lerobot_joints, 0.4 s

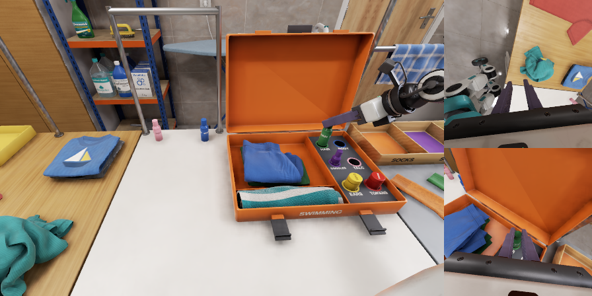R joints 41 102 -52 96 -68 35 -19, 501 -563 923, 70 9 -71, 13 -99 0, 18. L joints 81 86 -50 116 113 -103 -54, 353 355 1022, 14 -26 -96, 99 2 14, 31. Torso joints 292. Base. Head -24 40. Camera 148 -35 1270, 70 -31 -64, -41 -91 0
{"right_j1.pos": 40.6, "right_j2.pos": 102.1, "right_j3.pos": -51.7, "right_j4.pos": 95.8, "right_j5.pos": -67.9, "right_j6.pos": 35.0, "right_j7.pos": -19.5, "right_grip.pos": 14, "left_j1.pos": 81.5, "left_j2.pos": 86.3, "left_j3.pos": -50.3, "left_j4.pos": 116.1, "left_j5.pos": 112.6, "left_j6.pos": -102.7, "left_j7.pos": -53.7, "left_grip.pos": 24, "t1.pos": 291.5, "forward.pos": 0.0, "left.pos": 0.0, "turn_left.pos": 0.0, "pan.pos": -24.1, "tilt.pos": 40.0}

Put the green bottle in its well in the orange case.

{"right_j1.pos": 40.3, "right_j2.pos": 102.0, "right_j3.pos": -52.2, "right_j4.pos": 95.8, "right_j5.pos": -67.8, "right_j6.pos": 34.2, "right_j7.pos": -19.8, "right_grip.pos": 12, "left_j1.pos": 81.5, "left_j2.pos": 86.3, "left_j3.pos": -50.3, "left_j4.pos": 116.1, "left_j5.pos": 112.6, "left_j6.pos": -102.7, "left_j7.pos": -53.7, "left_grip.pos": 24, "t1.pos": 291.5, "forward.pos": 0.0, "left.pos": 0.0, "turn_left.pos": 0.0, "pan.pos": -24.0, "tilt.pos": 40.0}
